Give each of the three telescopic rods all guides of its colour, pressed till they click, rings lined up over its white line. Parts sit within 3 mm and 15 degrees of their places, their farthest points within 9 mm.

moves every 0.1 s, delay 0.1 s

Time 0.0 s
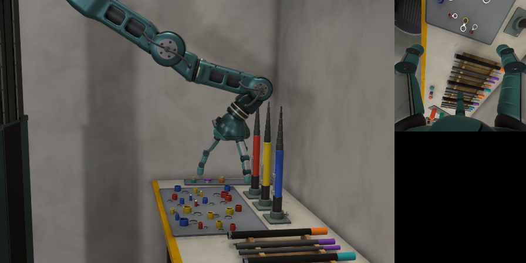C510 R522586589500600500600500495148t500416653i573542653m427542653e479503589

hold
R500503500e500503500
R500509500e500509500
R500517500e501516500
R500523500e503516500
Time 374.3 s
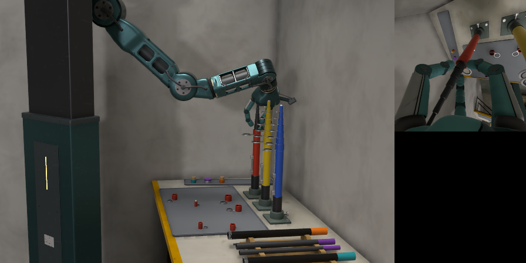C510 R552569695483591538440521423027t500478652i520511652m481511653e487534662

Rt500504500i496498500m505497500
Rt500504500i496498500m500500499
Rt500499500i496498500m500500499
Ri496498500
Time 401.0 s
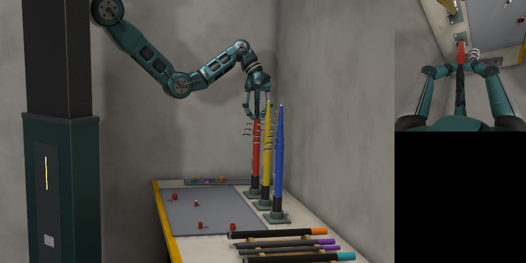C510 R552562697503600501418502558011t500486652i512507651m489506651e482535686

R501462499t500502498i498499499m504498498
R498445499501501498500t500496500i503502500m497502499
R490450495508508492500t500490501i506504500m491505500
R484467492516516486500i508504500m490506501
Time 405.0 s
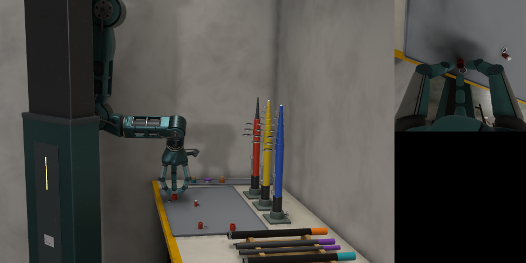C510 R479627679500600500510500401028t500478652i519511652m480511652e415560666

R500510500
R500505500t500503500i496498500m504498500
Rt500501500i499500500m501500500
Rt500504498i496498498m505497498
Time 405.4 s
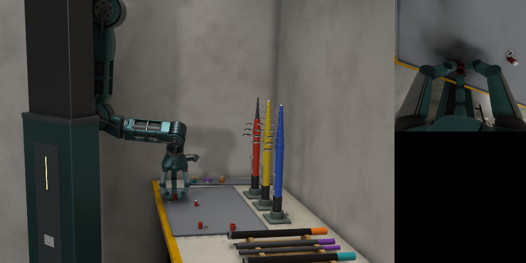C510 R479631679500600500510500401019t500483652i516509652m484509652e416560665

Rt500501500i499499500m502499500
Rt500502499i498499499m502499499
R500499500t500504499i494497498m505497498
R500493500t500508496i490494495m510494495
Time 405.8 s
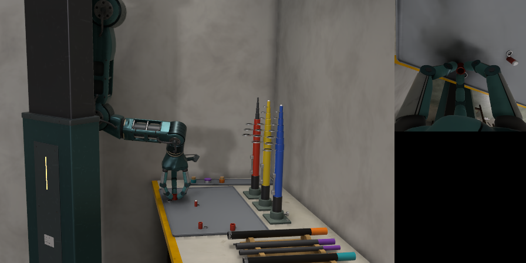C510 R479631679500600500510500401016t500484652i515509652m486508652e416560665

R501485500
R506471502500501500500
R513459504500503500500m509495495
R524450506501506500500
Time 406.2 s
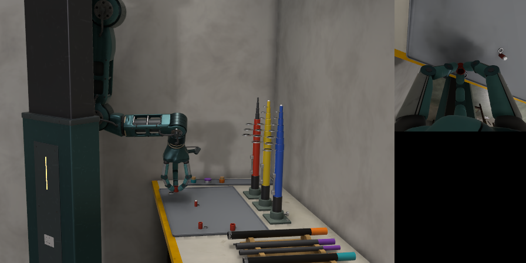C510 R481621680500600500509500400014t500486651i514508651m487508652e416560665

R533446508501509500500
R538445510501510500500
R539446511501511500500
R540447511501512500500
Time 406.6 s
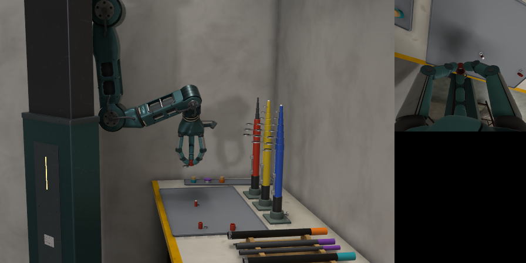C510 R495598684501600501496501400014t500486651i514508651m487508651e428560665

R540447511502513499500
R540447511502513499500
R540448511502513500500
R541448511502513500500
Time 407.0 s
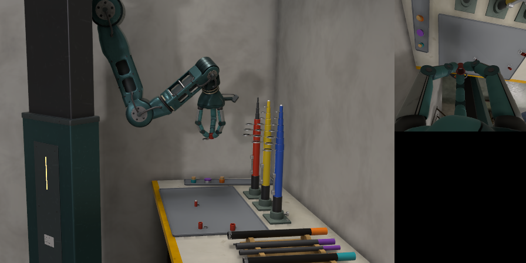C510 R513574689502600503477504403014t500486651i514508651m487508651e450556666

R541448511501513500500
R541449511501513500500
R542450510501513500500
R542453509499512501500
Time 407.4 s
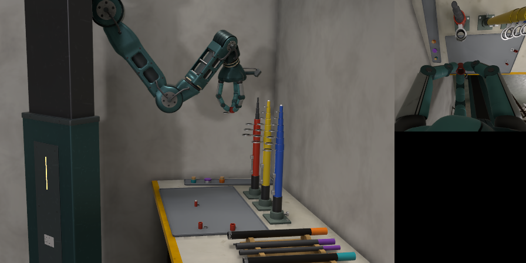C510 R531552693503600505458505409014t500486651i514508651m487508651e474545670

R541459508498511501500
R537473506497510501500
R532488503497508501500
R519500501498505500500
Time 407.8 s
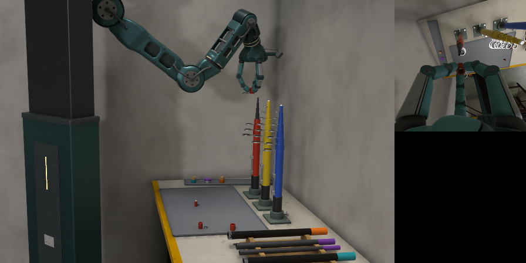C510 R548537696500600501444501417014t500486651i514508651m487508651e491528674

R508506500
R501507500
R500505500
hold
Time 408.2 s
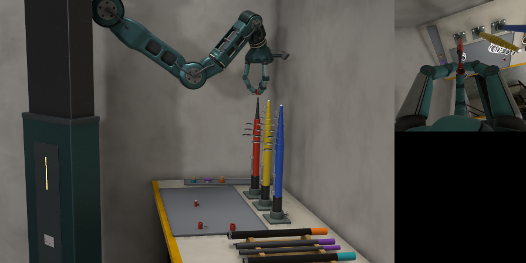C510 R552539696500600500442500419014t500486651i514508651m487508651e493525675

hold
hold
R499504500t500504499i494496497m506496497
R499509500t500503499i495497498m505497498
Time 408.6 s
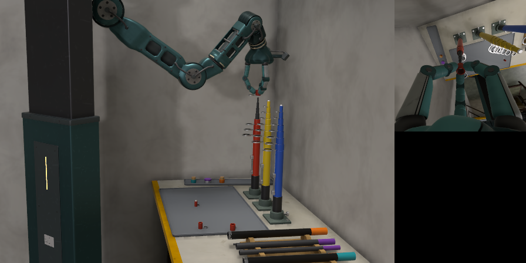C510 R552539696501600500442500419014t500486651i514508651m487508651e493526675

R500517501t500502499i496497498m503498498
R500524501t500502499i497498499m502498499
R500528500t500501499i498498499
R500529500i498498499m502499499
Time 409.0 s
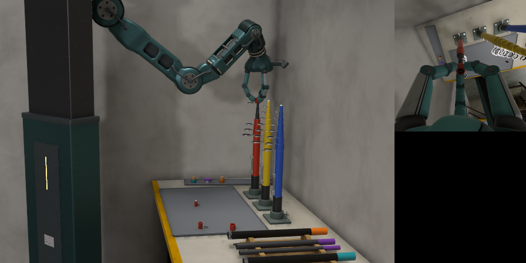C510 R551548697500600500442500419015t500485652i514508652m486508652e490529675

R500524500i499498499
R500517500t500501500m501499499
R500513500500500500500
R500511500i499499499
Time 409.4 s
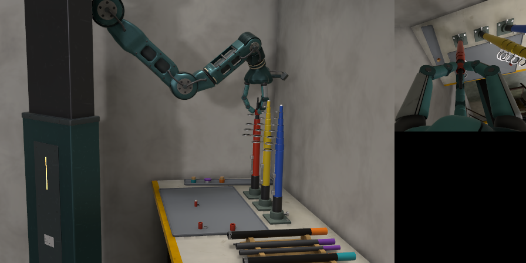C510 R552557697500600500442500419016t500484652i514508652m486508652e486534674

R499508500i500499500m501500500
R499504500t500500499i501500500m499500500
Rt500499499i501501500m499501500
R500498500t500497500i502501500m498501500
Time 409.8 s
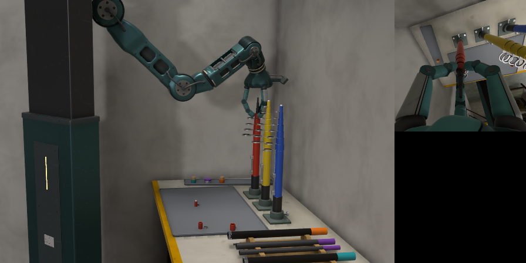C510 R552560697500600500442500419017t500484652i515509652m485508652e485535674

R500493499t500497500i502501500m497502500
R501488499t500497500i502501500
R501490500t500497500i502501500
R500494500t500501501i499499501m501499501
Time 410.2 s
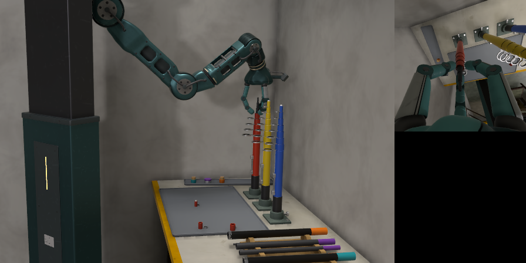C510 R552557696500600500442500419023t500481652i517510652m483510652e486534674

Rt500503501i497498501m503498501
R500497500
Rt500505500i495497500m505497500
Rt500505500i495497500m505497500
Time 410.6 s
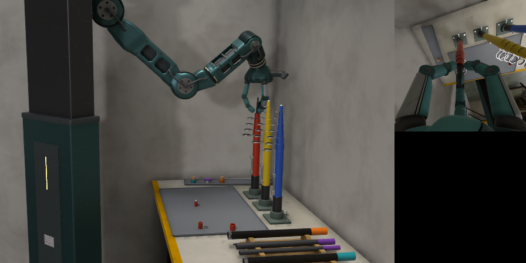C510 R552555696500600500442500419018t500483653i515509653m485509653e486534674

Rt500505500i495497500m505497500
Rt500505500i495497500m505497500
Rt500501500i495497500m505497500
R500502500t500502499i496498498m504498498
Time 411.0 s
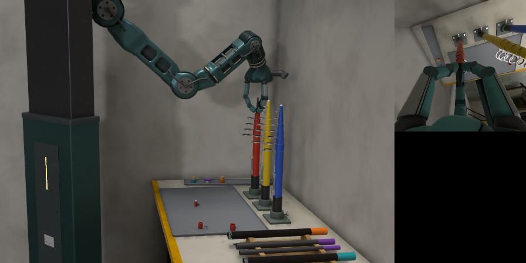C510 R552555696500600500442500419008t500488653i511506654m489506654e486533674

R500505500t500503498m504498497
R500509500
R500512500
R500514500
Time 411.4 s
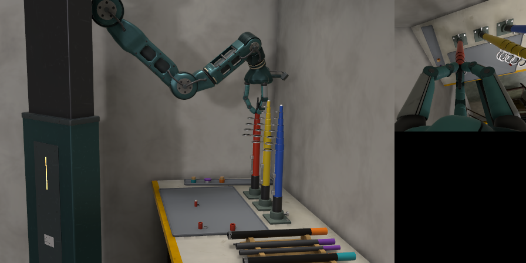C510 R552557696501600500442500419007t500488653i510506653m490506652e486534674

R500519500
R500522500
R500524501
R501524501
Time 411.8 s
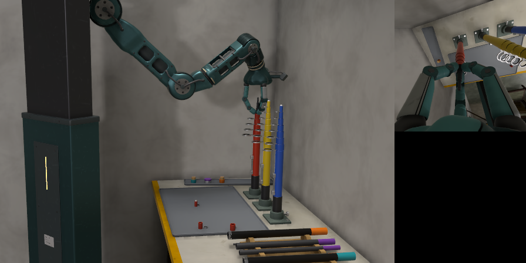C510 R552557696503600501442502419007t500487653i510506652m490506651e485535674

hold
hold
R501504501t500506497i493496497m507496498
R501484501t500505498
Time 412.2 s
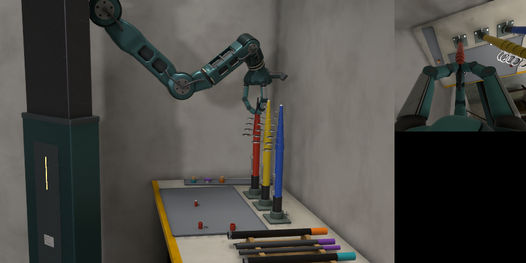C510 R551557696502600500442502419007t500487653i510506652m490506651e485535674

R501463500t500502499i498499499m502499499
R497447496499497496500t500499500i500500499m500500498
R489457484494487485500t500496501i503502500m500500498
R484477473488477476500t500496501m498501499
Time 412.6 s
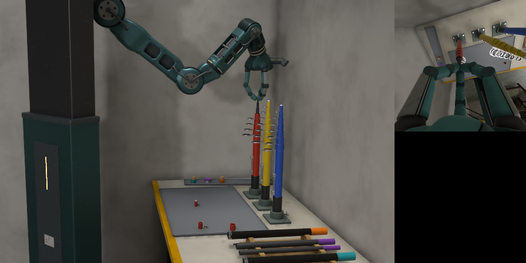C510 R551542695505600498445501416005t500488652i509505651m490506651e490529675

R482499468483472473500t500492500i507504501m493504501
R483513467480470474500t500493500i507504501
R483522468477469477500m495503501
R482526470475469479500m497502501
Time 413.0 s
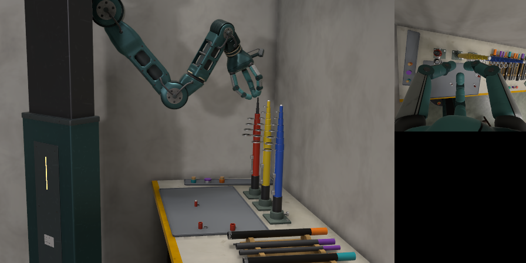C510 R545542681547587485484491402020t500480652i516509652m484509652e478541670

R483528471474470483500
R485529472473470486500
R488529472473469489500
R490530472472469491500
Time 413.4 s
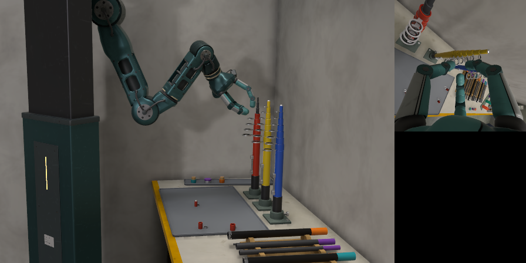C510 R539554668574565483521454414024t500479652i518510652m483510652e456554664

R492529473472469493500
R492528473473468496500
R493528472473468498500
R494528472473467500500
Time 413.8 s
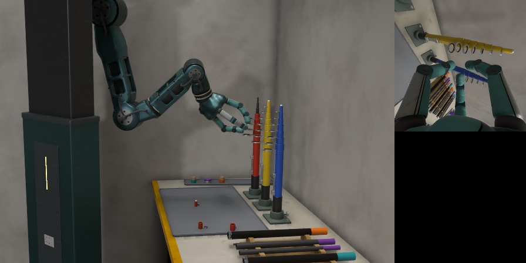C510 R535566656585553498547423456024t500479652i518510652m482510652e442558662

R495527472474466503500
R495526472474466505500
R495526471475465506500
R496525471475464507500
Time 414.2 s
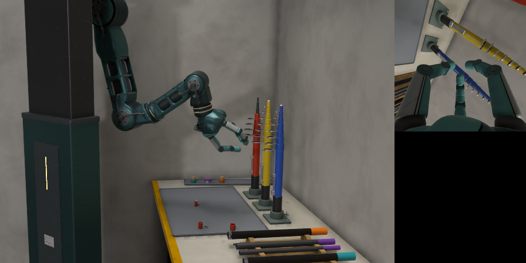C510 R533578644578560519558420516024t500479652i518510652m482510652e442558658

R496526470475463508500
R496526470476463509500
R496526471476462510500
R496526471476461510500
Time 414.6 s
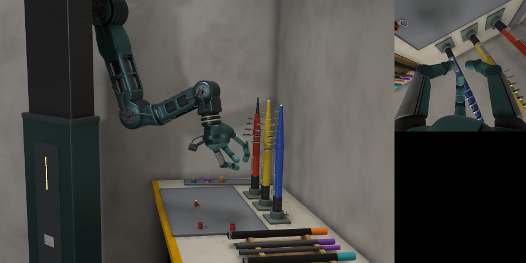C510 R530590631554578532541442570024t500479652i518510652m482510652e449556653

R496526472476461511500
R496527473476460511500
R497528473477460510500
R497530474478461510500
